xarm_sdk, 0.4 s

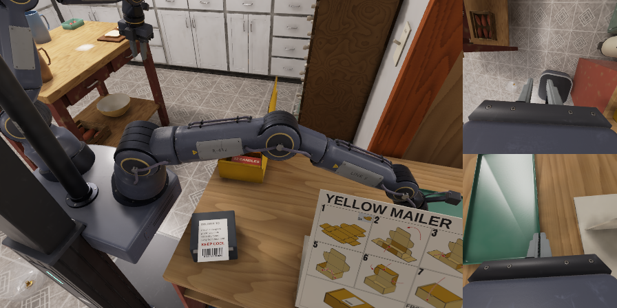R 215 -948 20, 4 -62 -79, -100 -6 0, 2. L 487 90 287, 4 21 -98, 5 -98 -21, 28. Base. Camera -308 -606 710, 66 29 -70, 35 -93 -5
right.set_servo_cartesian([214.9, -947.5, 19.7, -179.9, -38.0, -86.6])
right.set_gripper_position(19)
left.set_servo_cartesian([487.3, 90.4, 287.3, -167.8, -2.9, 2.4])
left.set_gripper_position(213)
base.move(0.0, 0.0, 0.0)

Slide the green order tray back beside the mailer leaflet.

right.set_servo_cartesian([190.4, -948.8, 20.5, -179.9, -38.0, -86.7])
right.set_gripper_position(2)
